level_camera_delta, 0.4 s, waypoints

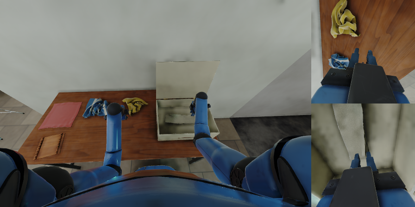R 324 786 476, -1 100 0, -5 0 100, 22. L -228 681 395, -1 93 37, 21 37 -91, 27. Base. Camera 874, 0 80 60, 100 0 0

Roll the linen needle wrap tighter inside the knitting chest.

R468500498500500500500 L500500500500500500500 B500470501
